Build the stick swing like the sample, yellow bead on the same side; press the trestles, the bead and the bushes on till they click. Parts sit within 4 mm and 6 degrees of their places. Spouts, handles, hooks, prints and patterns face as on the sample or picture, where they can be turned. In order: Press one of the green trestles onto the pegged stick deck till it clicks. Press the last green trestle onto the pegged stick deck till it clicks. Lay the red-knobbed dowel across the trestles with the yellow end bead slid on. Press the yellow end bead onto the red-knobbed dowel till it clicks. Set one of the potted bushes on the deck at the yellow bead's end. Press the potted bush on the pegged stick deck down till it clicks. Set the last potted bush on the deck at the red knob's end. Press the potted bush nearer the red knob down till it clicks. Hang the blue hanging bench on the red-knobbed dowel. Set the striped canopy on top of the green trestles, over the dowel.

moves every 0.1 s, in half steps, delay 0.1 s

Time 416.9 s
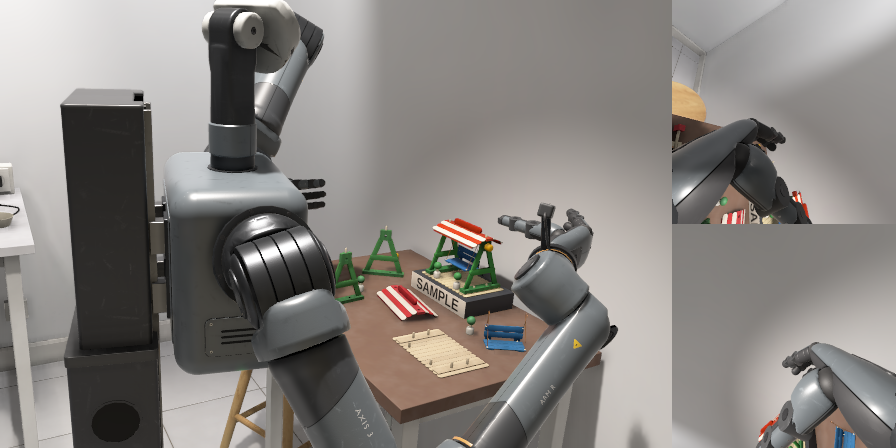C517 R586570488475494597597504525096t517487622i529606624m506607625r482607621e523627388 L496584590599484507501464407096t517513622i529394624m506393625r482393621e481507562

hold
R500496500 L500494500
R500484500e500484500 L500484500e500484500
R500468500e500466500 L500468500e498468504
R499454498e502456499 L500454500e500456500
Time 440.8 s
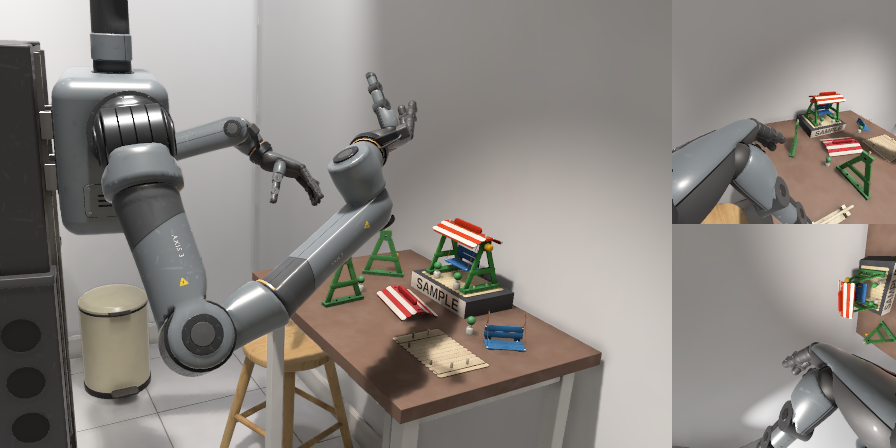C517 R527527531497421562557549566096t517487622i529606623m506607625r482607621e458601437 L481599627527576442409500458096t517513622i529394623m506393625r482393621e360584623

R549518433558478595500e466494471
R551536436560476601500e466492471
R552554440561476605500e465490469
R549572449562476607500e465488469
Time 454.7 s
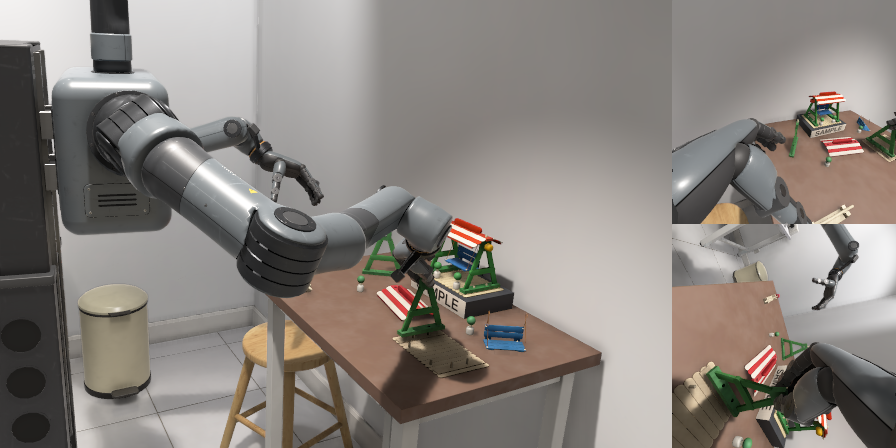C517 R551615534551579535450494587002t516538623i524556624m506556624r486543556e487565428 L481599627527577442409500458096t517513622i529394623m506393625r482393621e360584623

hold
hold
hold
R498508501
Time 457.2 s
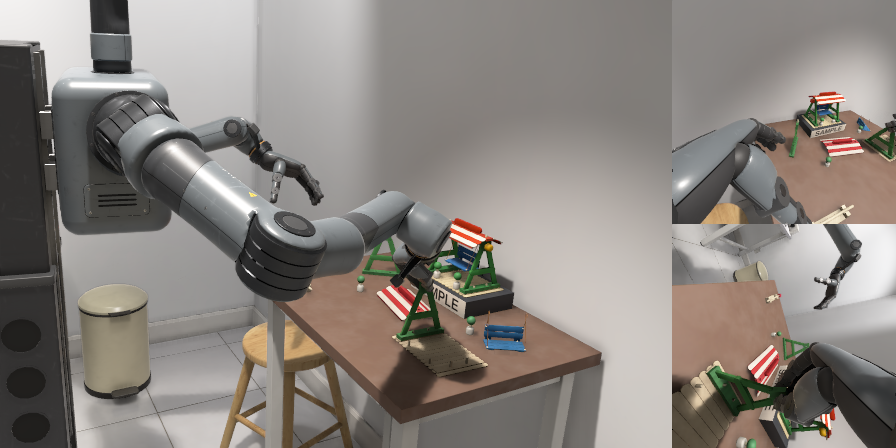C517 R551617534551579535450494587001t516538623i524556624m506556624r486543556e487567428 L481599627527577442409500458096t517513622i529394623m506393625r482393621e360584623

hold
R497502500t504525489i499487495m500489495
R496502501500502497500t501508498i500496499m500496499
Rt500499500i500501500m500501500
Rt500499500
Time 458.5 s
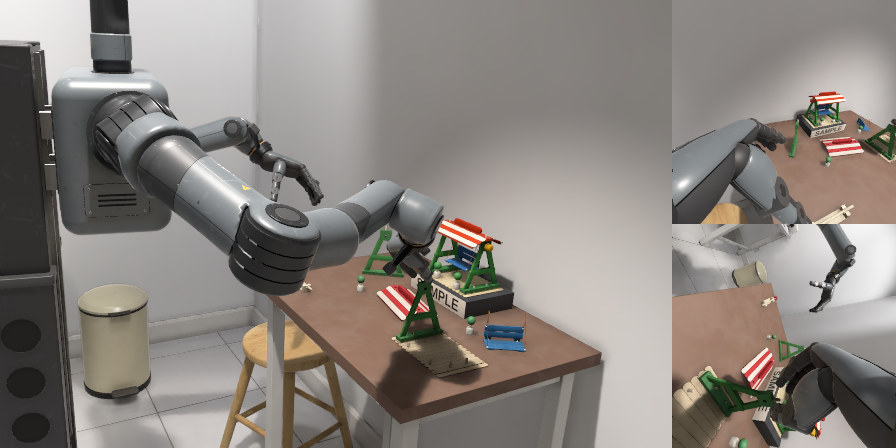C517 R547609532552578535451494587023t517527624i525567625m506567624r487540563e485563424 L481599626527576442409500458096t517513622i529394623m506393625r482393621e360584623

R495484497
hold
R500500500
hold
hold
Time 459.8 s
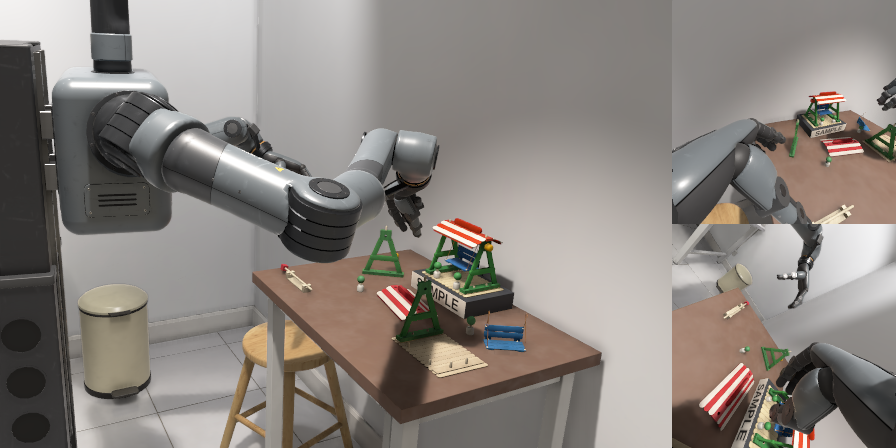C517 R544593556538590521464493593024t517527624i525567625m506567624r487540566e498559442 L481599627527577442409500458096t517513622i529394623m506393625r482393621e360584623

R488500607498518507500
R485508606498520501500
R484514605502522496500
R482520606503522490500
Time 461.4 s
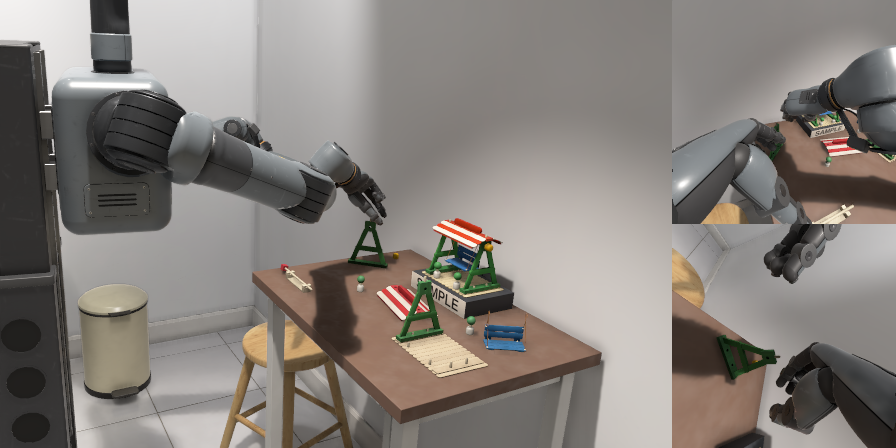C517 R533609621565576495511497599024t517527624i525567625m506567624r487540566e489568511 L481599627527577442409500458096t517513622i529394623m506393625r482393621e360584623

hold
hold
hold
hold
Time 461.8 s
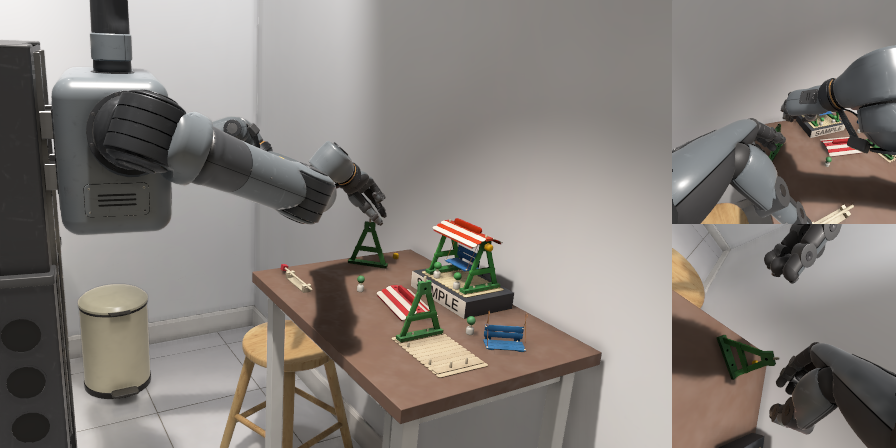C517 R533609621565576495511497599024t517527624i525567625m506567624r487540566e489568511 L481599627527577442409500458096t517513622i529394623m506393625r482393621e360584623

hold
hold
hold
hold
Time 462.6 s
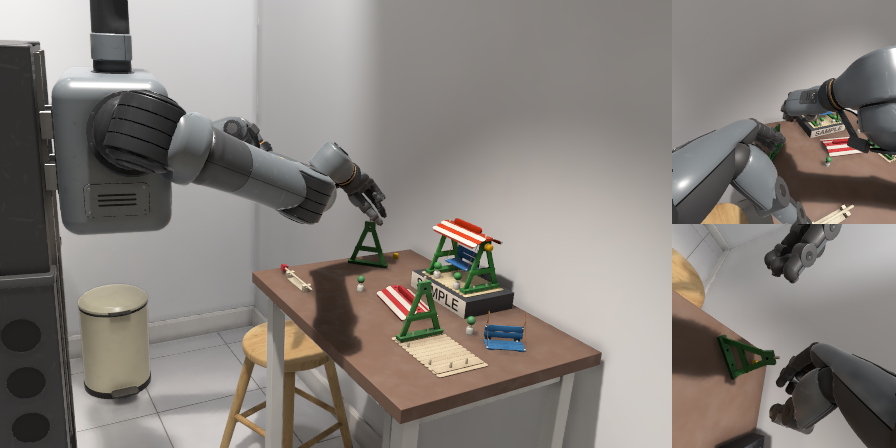C517 R533609621565576495511497599024t517527624i525567625m506567624r487540566e489568510 L481599627527577442409500458096t517513622i529394623m506393625r482393621e360584623

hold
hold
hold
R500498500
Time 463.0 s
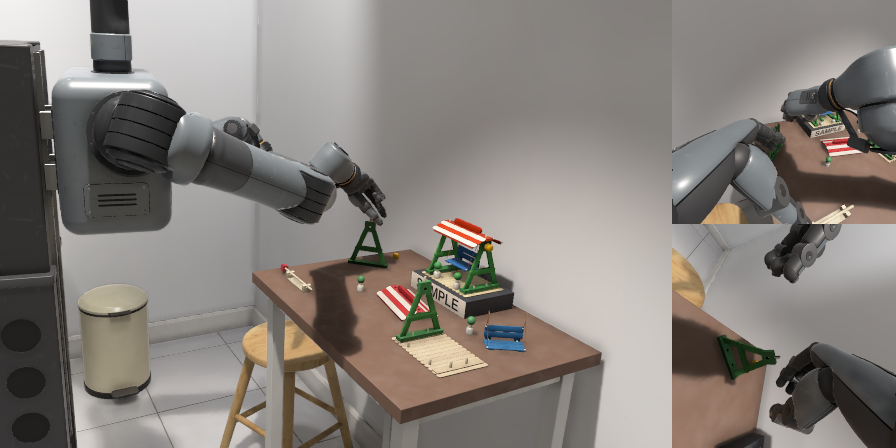C517 R533609621565576495511497599024t517527624i525567625m506567624r487540566e489568510 L481599627527577442409500458096t517513622i529394623m506393625r482393621e360584623

R500492500
R500484500
R502482499
R502484499
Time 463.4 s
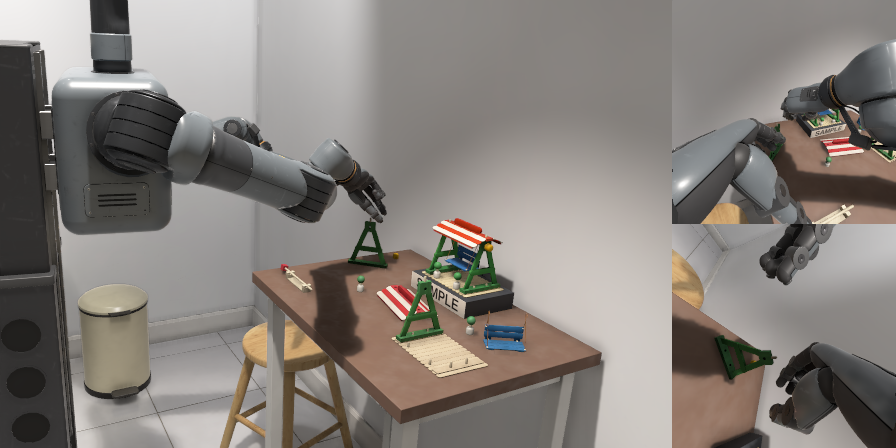C517 R533607621565576495511497599024t517527624i525567625m506567624r487540566e490567510 L481599627527577442409500458096t517513622i529394623m506393625r482393621e360584623

R500490500
hold
hold
hold
B500500503
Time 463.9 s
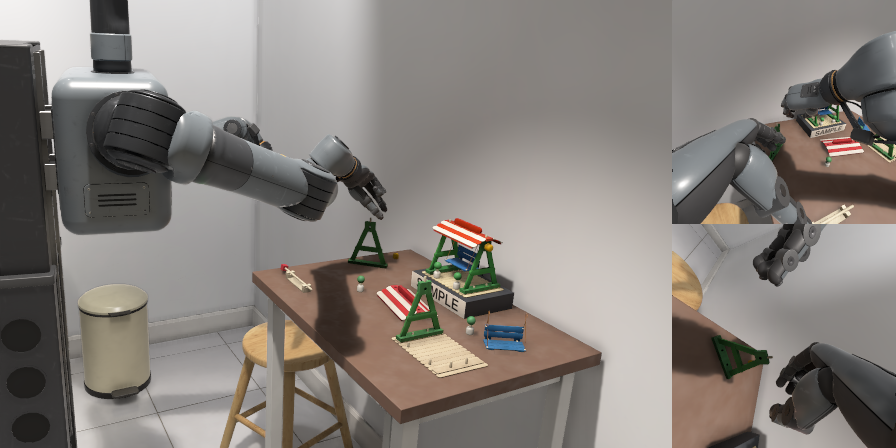C517 R533605621565576495511497599024t517527624i525567625m506567624r487540566e490567510 L481599627527577442409500458096t517513622i529394623m506393625r482393621e360584623

B500500512
B500500527
R497500502 L497500502 B500500541
B500500553
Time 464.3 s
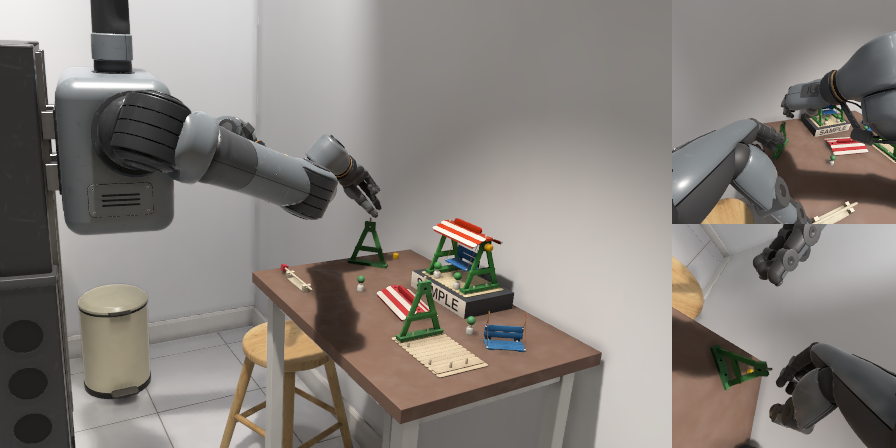C517 R528605627565576499506497600024t517527624i525567625m506567624r487540566e490567513 L476599630530577443411500454096t517513622i529394623m506393625r482393621e356584622

B500500562
R498498501 B500500569
B500500574
R497500500 L497498500 B500500576
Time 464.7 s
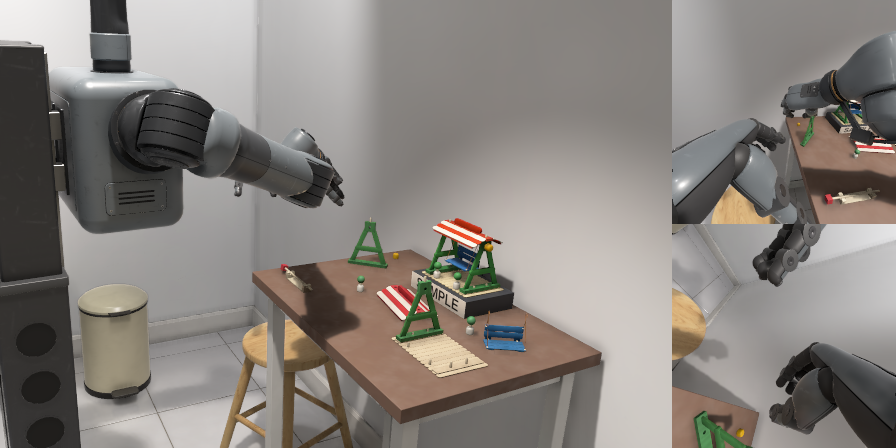C517 R504605651564576511487497599024t517527624i525567625m506567624r487540566e489567530 L452599644540577450422500438096t517513622i529394623m506393625r482393621e338584613

R497500500 B500500576
B500500573
L502500499 B500500567
B500500559
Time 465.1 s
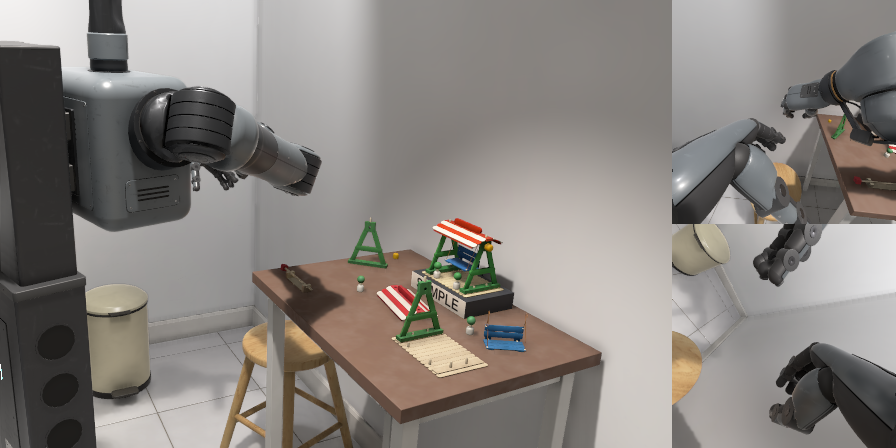C517 R471605671560576525465497594024t517527624i525567625m506567624r487540566e483567551 L422599653550576460437500422096t517513622i529394623m506393625r482393621e318584598

R503500498 B500500549
B500500536
R504500499 B500500523
L504500499 B500500510
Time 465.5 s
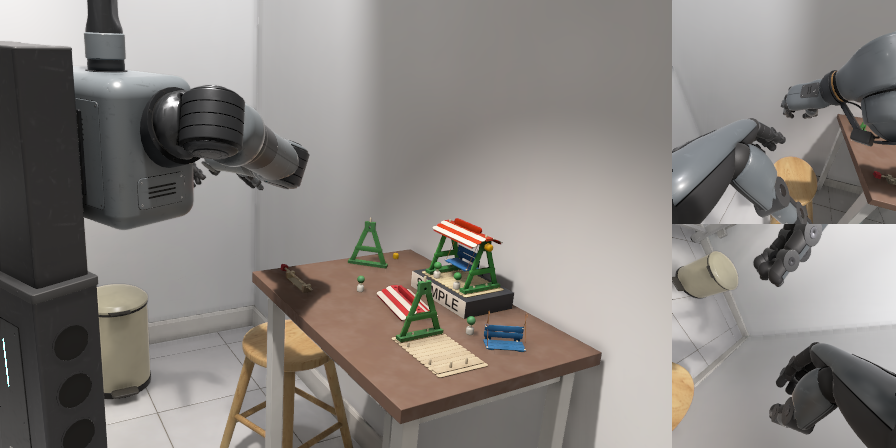C517 R449605680556576533453497588024t517527624i525567625m506567624r487540566e477567564 L403599655556576467449500414096t517513622i529394623m506393625r482393621e306584585

R506500498
R504500499 L504500499
hold
hold
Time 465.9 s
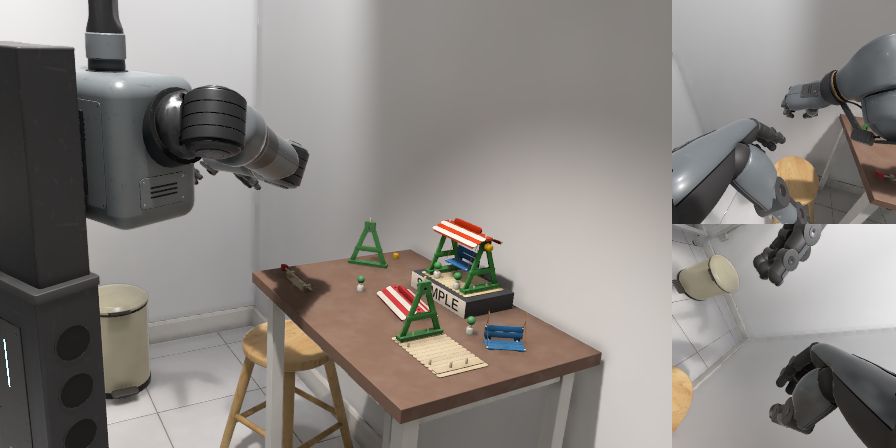C517 R449605680556576533452497588024t517527624i525567625m506567624r487540566e476567565 L403599655556577468449500414096t517513622i529394623m506393625r482393621e305584583

hold
R517500489500502500500
R537498479500506500500
R562498466500516500500
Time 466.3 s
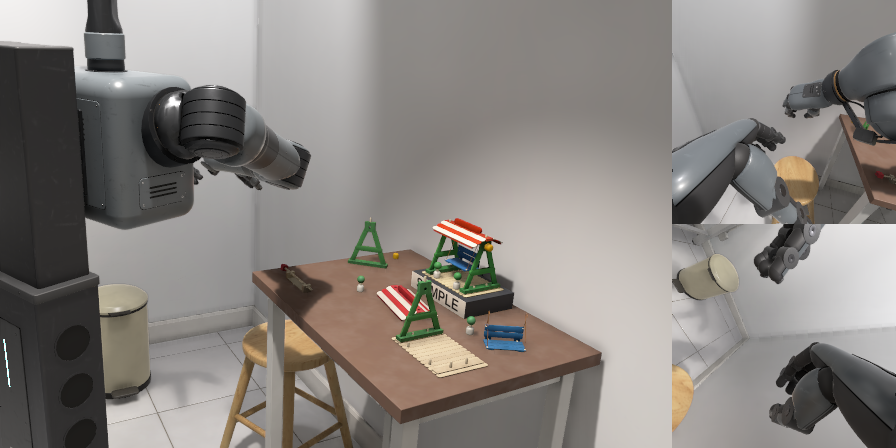C517 R451605679556576532453497588024t517527624i525567625m506567624r487540566e478567564 L403599655556576468449500414096t517513622i529394623m506393625r482393621e305584584

R579498458500522500500
R589498452500526500500
R591498451500528500500
R590498449500528500500e545508464
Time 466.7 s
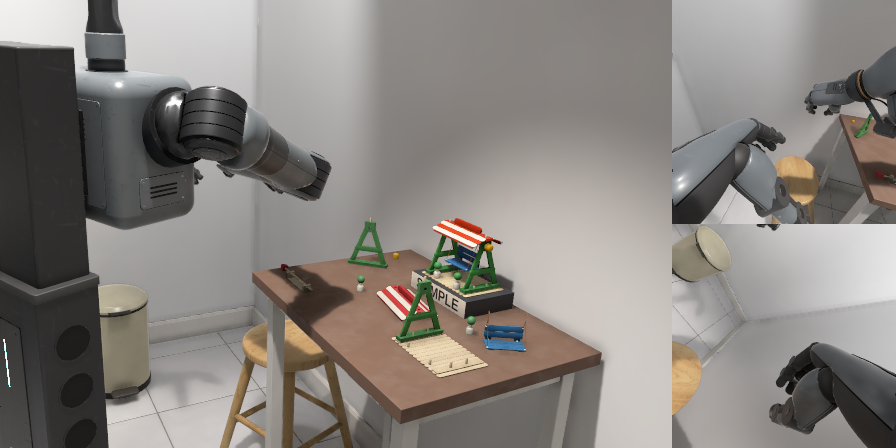C517 R468605669561576523468497595024t517527624i525567625m506567624r487540566e488570558 L403599655556576468449500414096t517513622i529394623m506393625r482393621e305584584

R590498449500530500500e544504462
R591498451500530500500e538506462
R591500451500528500500e534506463
R591500451500528500500e533504464
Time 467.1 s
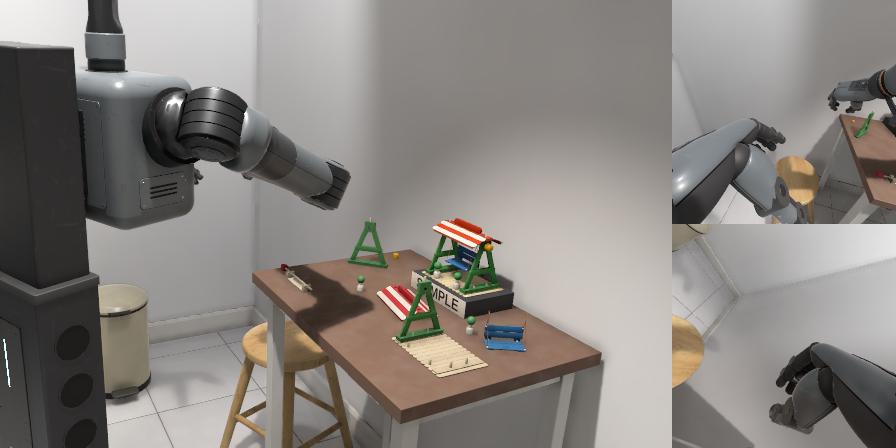C517 R488604658564576510489496599024t517527624i525567625m506567624r487540566e497572549 L403599655556576468449500414096t517513622i529394623m506393625r482393621e305584584

R593502449499528498500
R591502451499528498500
R589504452500528500500
R586508454500528500500
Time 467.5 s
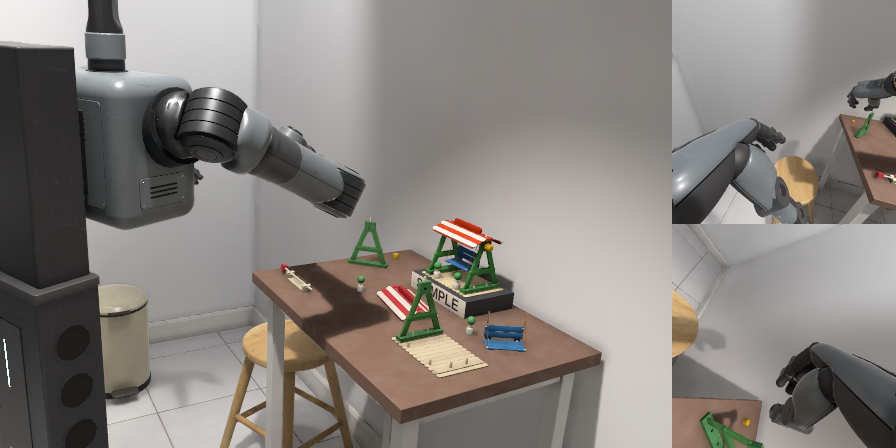C517 R508604647565576497510496599024t517527624i525567625m506567624r487540566e504573541 L403599655556576468449500414096t517513622i529394623m506393625r482393621e305584584

R582512458499524498500
R562518471500516500500e514498479
R538518483502508499500
R517512492
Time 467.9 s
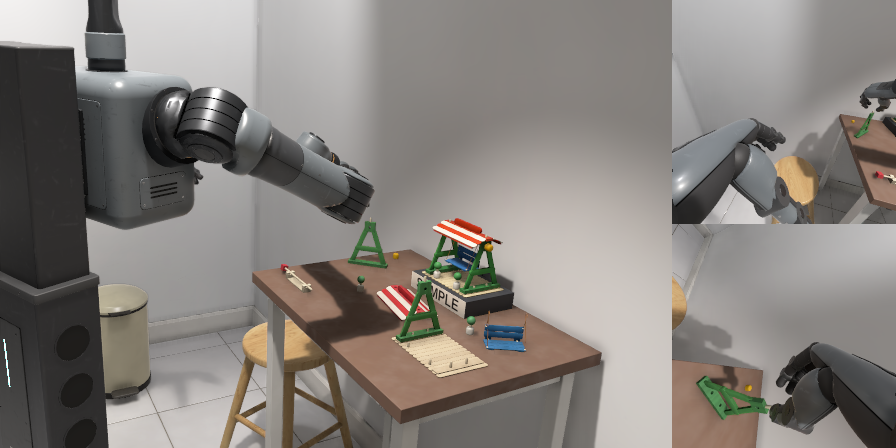C517 R523607639563576487525496597024t517527624i525567625m506567624r487540566e508574534 L403599655556577468449500414096t517513622i529394623m506393625r482393621e305584584

hold
hold
hold
hold
R504512499498502501500
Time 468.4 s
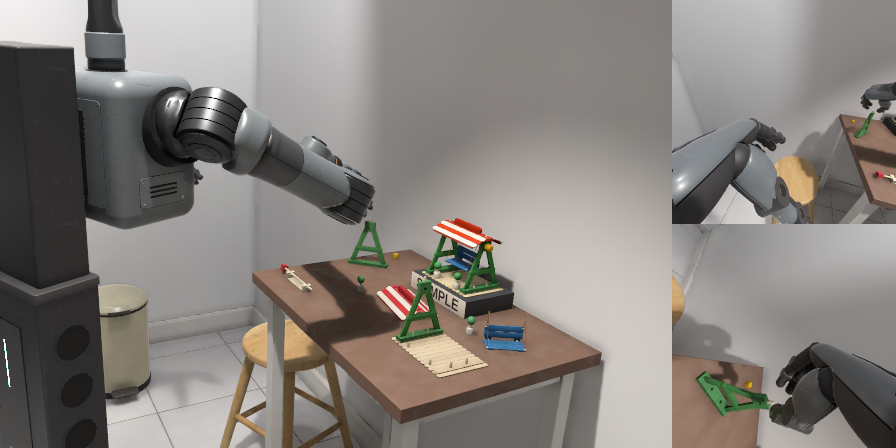C517 R524608638564576487525495597024t517527624i525567625m506567624r487540566e509574533 L403599655556577468449500414096t517513622i529394623m506393625r482393621e305584583

R510524497
R513530497
R514530499
R513528497
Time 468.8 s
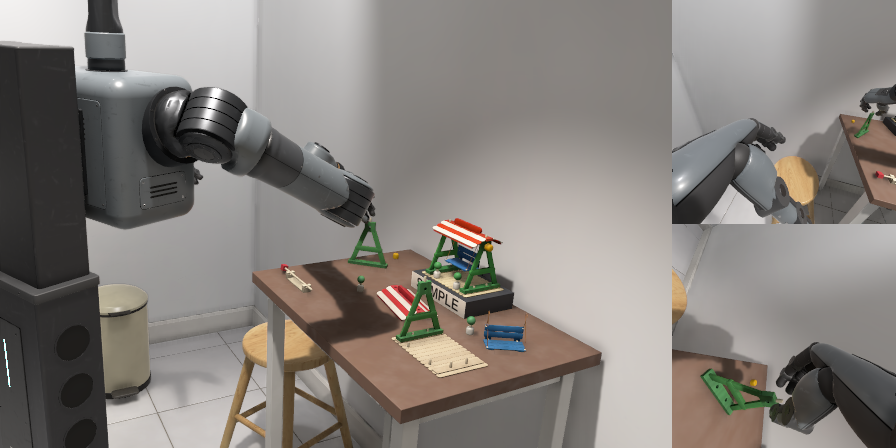C517 R526613638563576486526496596024t517527624i525567625m506567624r487540566e508575533 L403599655556577468449500414096t517513622i529394623m506393625r482393621e305584583

R512524496
R508516497
hold
hold
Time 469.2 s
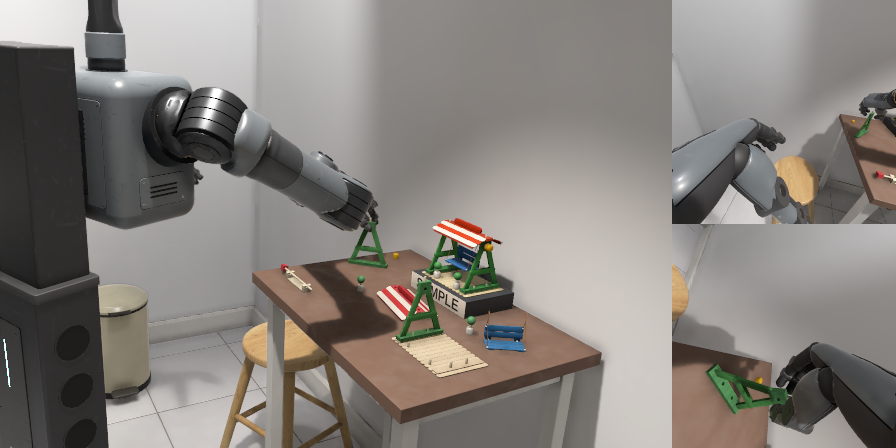C517 R528618637563576486526496596024t517527624i525567625m506567624r487540566e508577532 L403599655556577468449500414096t517513622i529394623m506393625r482393621e305584583

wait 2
Rt500503500i500497500m500497500
Rt500506500i499494500m500495500
Rm500495500
Rt500505500i499494500m500495500
Rt500505500i499494500m500495500
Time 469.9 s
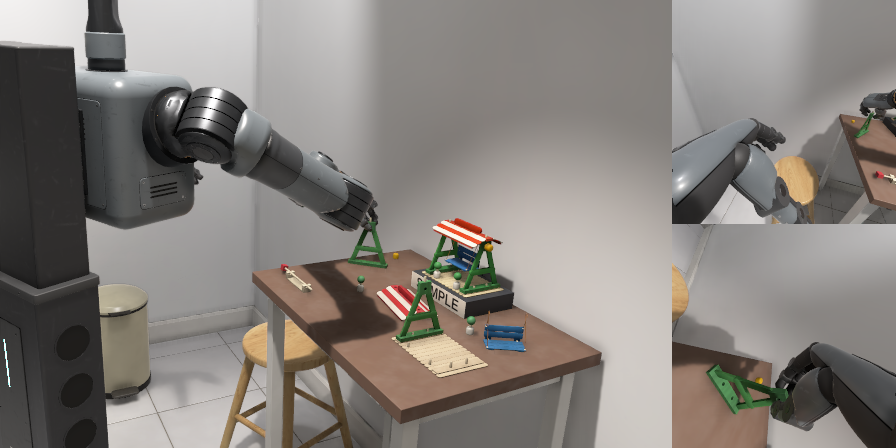C517 R528618637563576486526496596014t517531624i525562625m506563624r487540566e507577532 L403599655556577468449500414096t517513622i529394623m506393625r482393621e305584583

Rt500505500i499494500m500495500
Rt500505500i499493500m500495500
Rt500500499i500498499m500495500
Rt501509497i500495497m500497498
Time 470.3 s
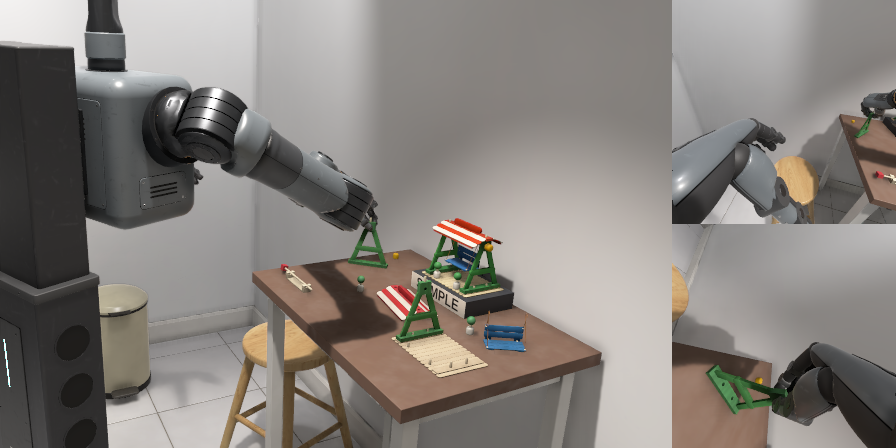C517 R528618637563576486526496596005t517535624i524556626m506557625r487540566e507577532 L403599655556577468449500414096t517513622i529394623m506393625r482393621e305584583

Rt503524491i499489495m500492495r500501498
Rt505536482i499482492m500487491r500500497
Rt506537480i498480491m500484491r500500497
Rt506536481r500500497
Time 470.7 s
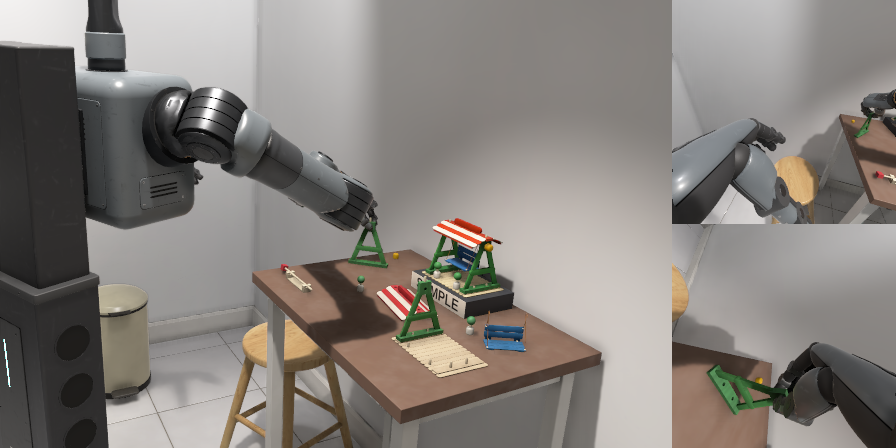C517 R528618637563576486526496596002t516537623i524556625m506556624r487541565e507577532 L403599655556577468449500414096t517513622i529394623m506393625r482393621e305584583

Ri498479490r500500497
Rr500500497
Rr500500497
hold
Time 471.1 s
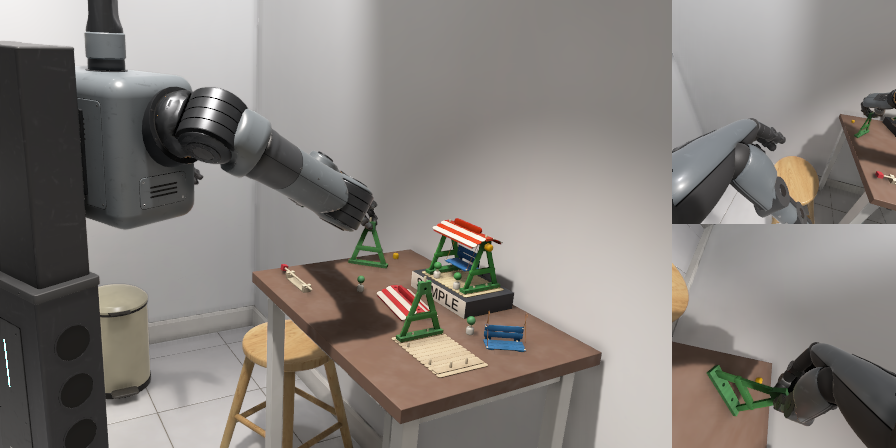C517 R528618637563576486526496596001t516538623i524556625m506556624r487540561e508577532 L403599655556577468449500414096t517513622i529394623m506393625r482393621e305584583

R500496500r500501498
R500484500
R501470502
R500464500r500501499
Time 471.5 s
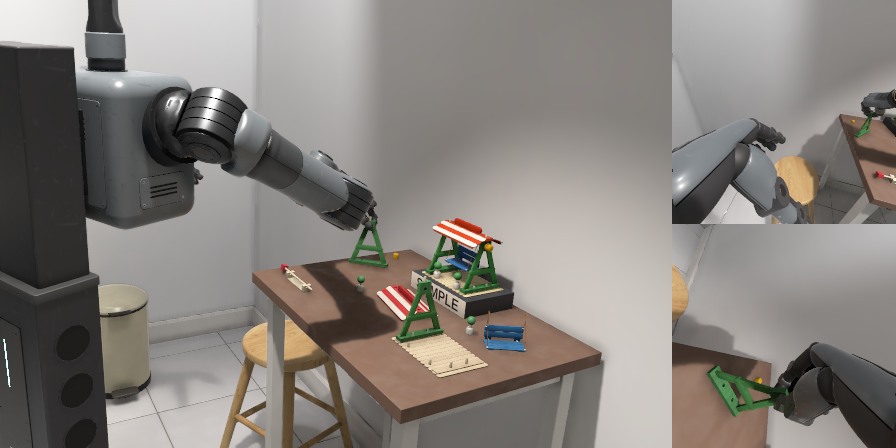C517 R528617637563576486526496597001t516538623i524556625m506556624r487541558e508577532 L403599655556577468449500414096t517513622i529394623m506393625r482393621e305584583

R500468500
R500482500
R500494500
hold
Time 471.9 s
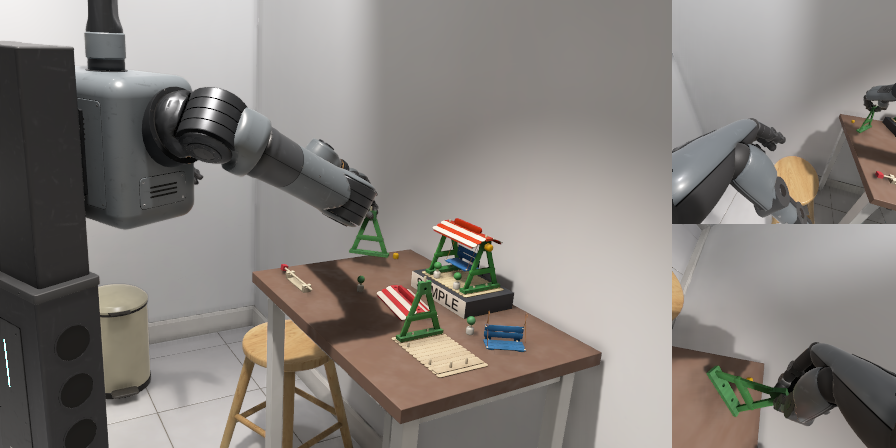C517 R528610638563576486526496597001t516538623i524556625m506556624r487542557e509575532 L403599655556577468449500414096t517513622i529394623m506393625r482393621e305584583

hold
R500498500e496508501
Re479534499
Re462554500
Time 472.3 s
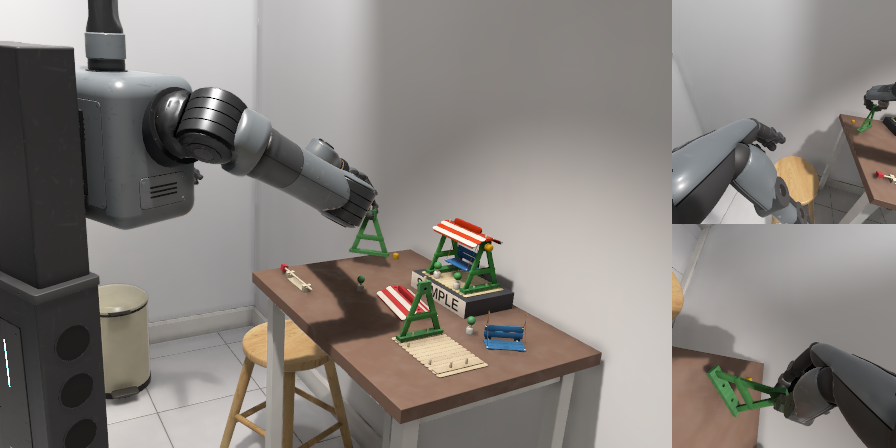C517 R528610638563576486526496597001t516538623i524556625m506556624r487542557e508575532 L403599655556577468449500414096t517513622i529394623m506393625r482393621e305584583

R500500500e451556503
Re445554505
Re444550506
R502500499e441546509
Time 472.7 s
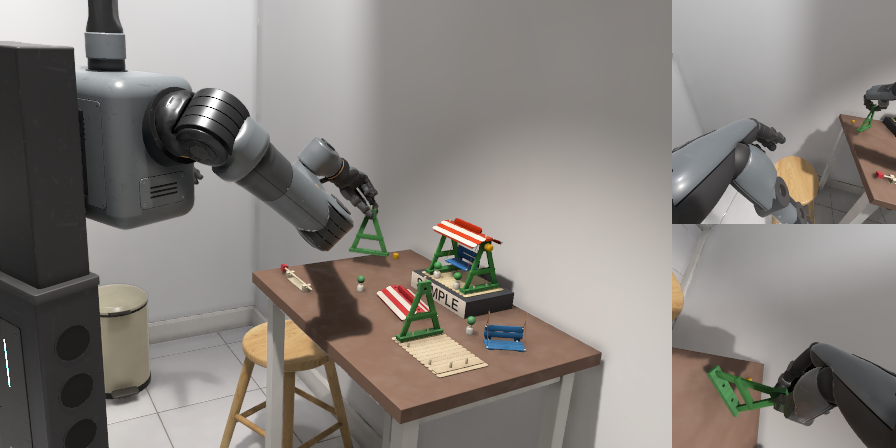C517 R528610638563576486526496597001t516538623i524556625m506556624r487542557e499587533 L403599655556577468449500414096t517513622i529394623m506393625r482393621e305584584

Re453530509
hold
hold
hold
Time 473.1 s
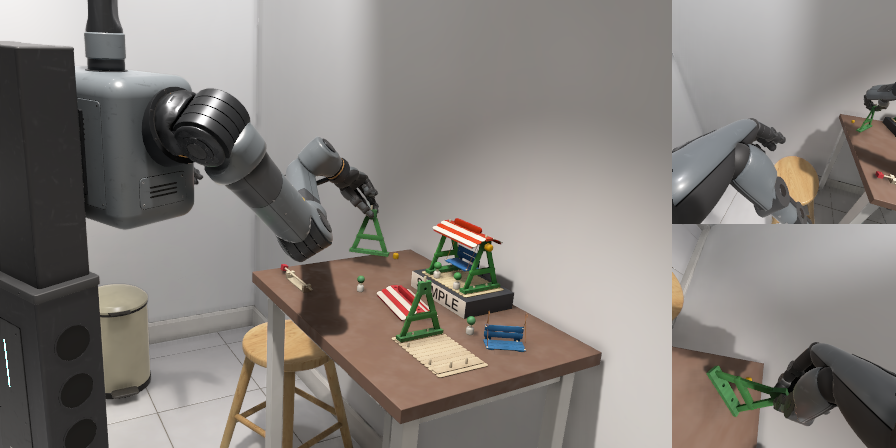C517 R528610638563576486526496597001t516538623i524556625m506556624r487542557e490593534 L403599655556577468449500414096t517513622i529394623m506393625r482393621e305584584

R504484486502496499500
R510464471503492498500
R517446448506482498500
R522434431506472498500
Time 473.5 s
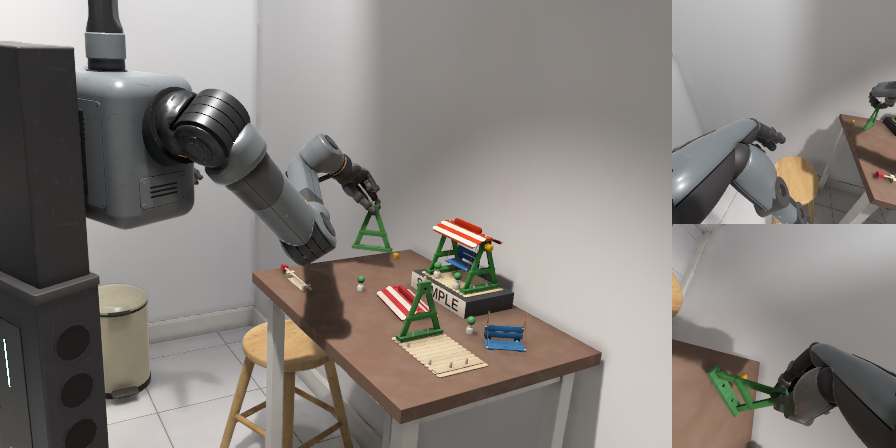C517 R530605634565576490521494598001t516538623i524556625m506556624r487542557e491594531 L403599655556576467449500414096t517513622i529394623m506393625r482393621e305584583

R525430419508470497500
R525432413509470498500
R526436408507470499500
R525442406507472499500
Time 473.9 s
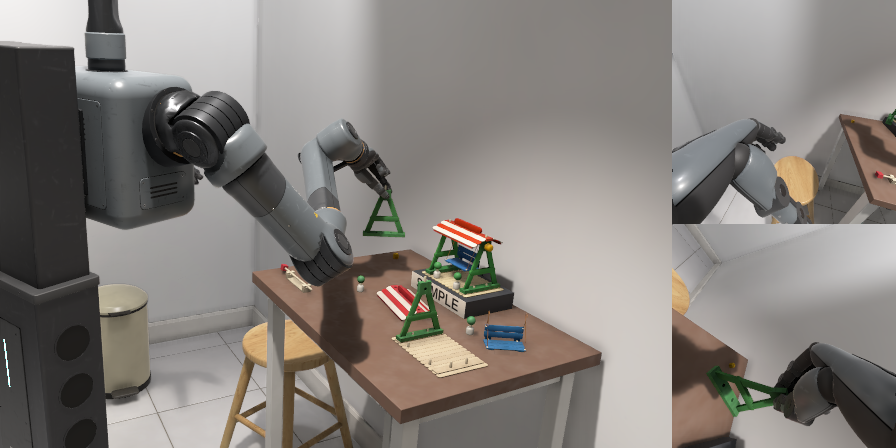C517 R535591617566574510499488599001t516538623i524556625m506556624r487542557e499596512 L403599655556576467449500414096t517513622i529394623m506393625r482393621e305584584

R525448403504474499500
R526452400503474500500t507535482i498478490r500501499
R526456398504476502500
R526462395504478502500e488482402
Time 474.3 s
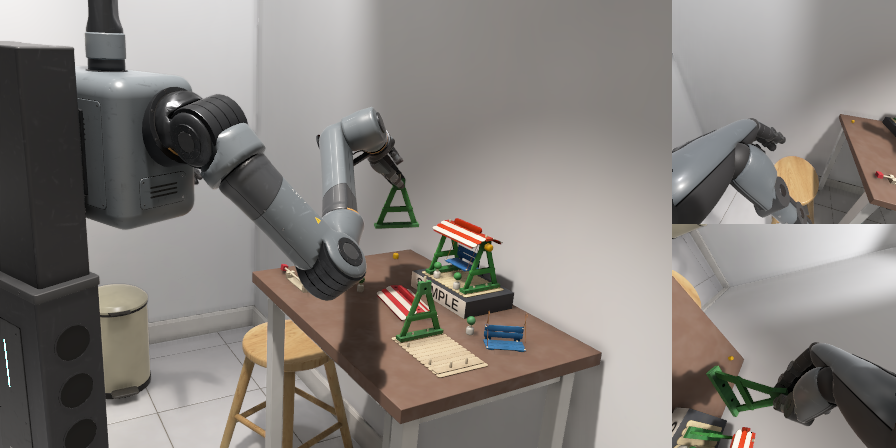C517 R541580596563573526479485597001t516538623i524556625m506556624r486543557e503592489 L403599655556576467449500414096t517513622i529394623m506393625r482393621e305584584

R526470395503480500500
R526476395502482499500
R526484392500484500500
R528492391500484503500e457496440
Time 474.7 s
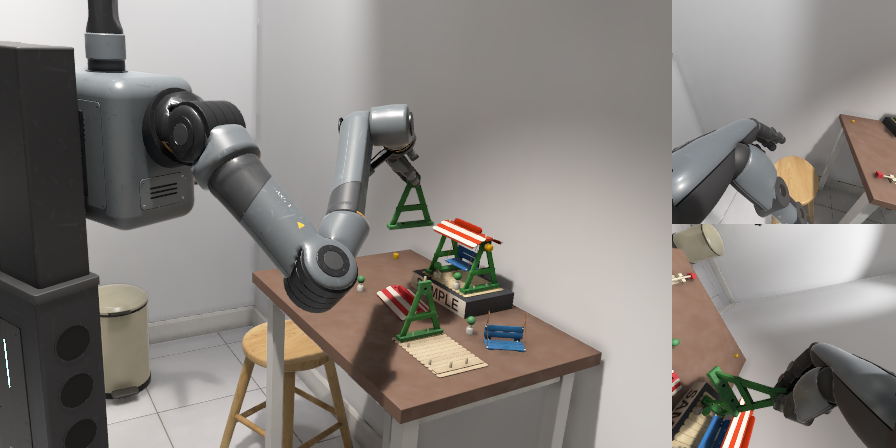C517 R546573574559572536465483592001t517538623i524556625m506556624r486543556e499589469 L403599655556576467449500414096t517513622i529394623m506393625r482393621e305584584

R528502391500486503500e455504454
R529510392498488501500e456506461
R528520394496490501500
R529528395496492501500
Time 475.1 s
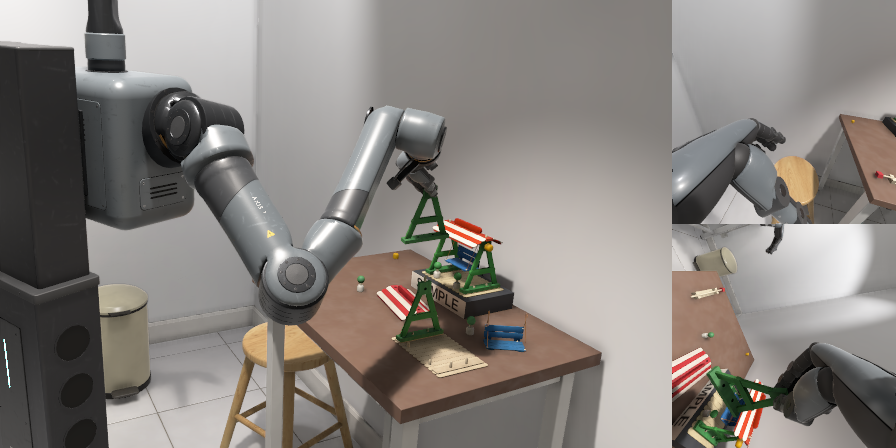C517 R552574551554573542455483588001t517538623i524556625m506556624r486543556e489589457 L403599655556576468449500414096t517513622i529394623m506393625r482393621e305584584

R527538399496492501500
R525546403496494501500
R525556406496496501500
R523564413494498499500
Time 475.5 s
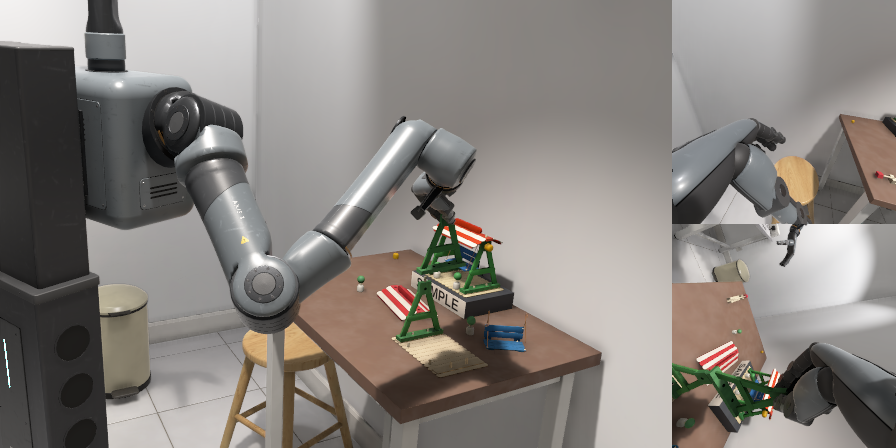C517 R557582530552574543450486586001t517538623i524556625m506556624r486543556e481590452 L403599655556576468449500414096t517513622i529394623m506393625r482393621e305584584

R522572421492498499500
R521576430492500499500
R518582439492502499500
R514584448492502499500
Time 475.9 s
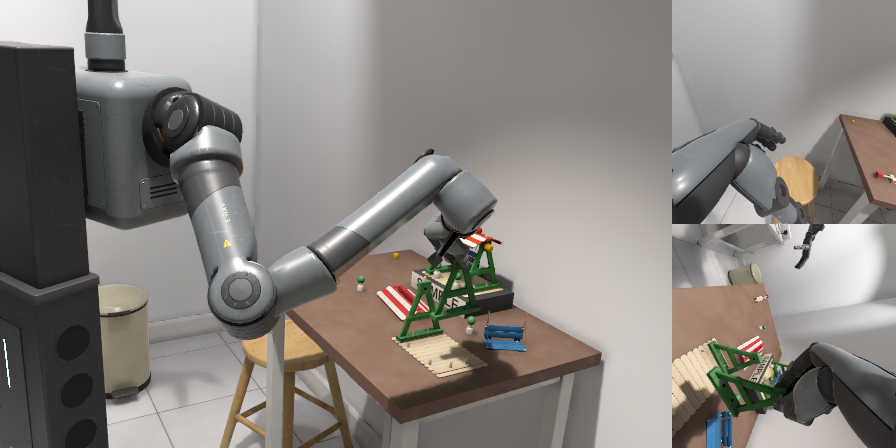C517 R562601512553576539449491586001t517538623i524556625m506556624r486543556e472592449 L403599655556577468449500414096t517513622i529394623m506393625r482393621e305584584

R511568466494502499500
R505548481
R502524493497502500500
hold
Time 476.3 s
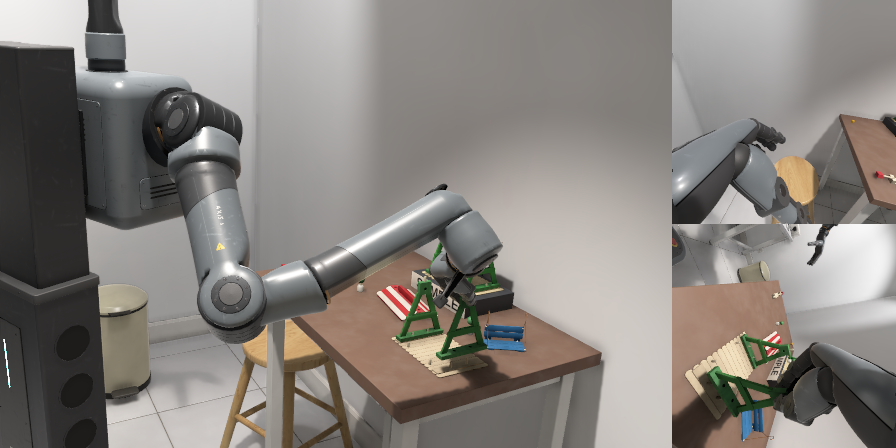C517 R564612506553576537450493586001t517538623i524556625m506556624r486543556e470593449 L403599655556577468449500414096t517513622i529394623m506393625r482393621e305584584

hold
hold
hold
R497504500497498502500
R497508500497498505500
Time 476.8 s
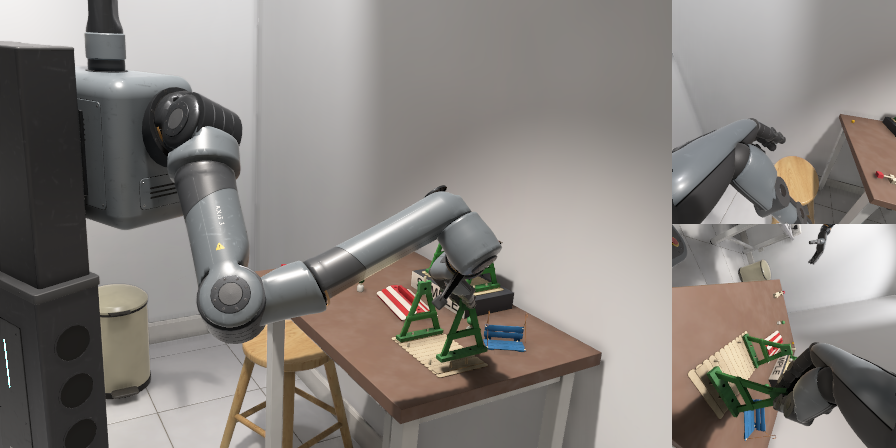C517 R564612506553577536450494587001t517538623i524556625m506556624r486543556e470593449 L403599655556577468449500414096t517513622i529394623m506393625r482393621e305584584

R497506500
hold
hold
R500500500
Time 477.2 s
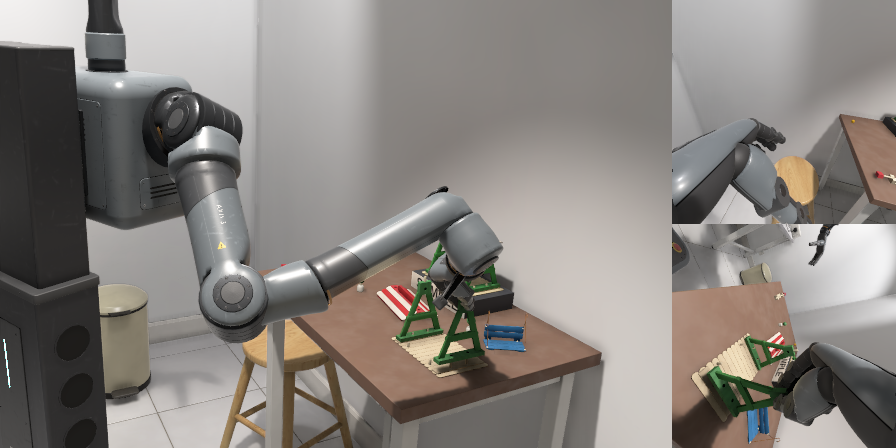C517 R563613506551578535450494586001t517538623i524556625m506556624r486543556e470593449 L403599655556577468449500414096t517513622i529394623m506393625r482393621e305584584

hold
R500500500500498500500
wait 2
R500504500
R501506502
